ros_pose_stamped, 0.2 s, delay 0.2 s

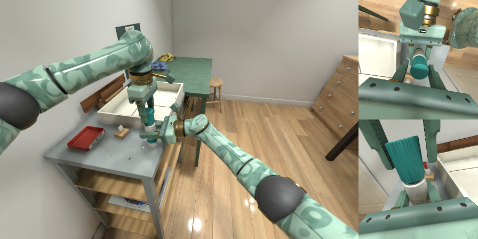R 616 195 71, -2 98 -19, 100 2 1, 39. L 619 175 148, 0 -1 -100, -99 12 0, 49. Base. Camera 218 12 443, 79 11 -60, 13 -99 0
right_pose: {position: {x: 0.6160, y: 0.1949, z: 0.0711}, orientation: {x: -0.536, y: -0.555, z: -0.448, w: 0.451}}
right_gripper: {position: 0.0389}
left_pose: {position: {x: 0.6189, y: 0.1751, z: 0.1483}, orientation: {x: 0.663, y: -0.748, z: 0.003, w: 0.003}}
left_gripper: {position: 0.0491}
base: {forward: 0.0000, left: 0.0000, turn_left: 0.000}

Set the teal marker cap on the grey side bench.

right_pose: {position: {x: 0.6159, y: 0.1949, z: 0.0713}, orientation: {x: -0.536, y: -0.555, z: -0.448, w: 0.451}}
right_gripper: {position: 0.0238}
left_pose: {position: {x: 0.6192, y: 0.1752, z: 0.1487}, orientation: {x: 0.480, y: -0.877, z: 0.004, w: 0.003}}
left_gripper: {position: 0.0241}
base: {forward: 0.0001, left: -0.0001, turn_left: 0.000}
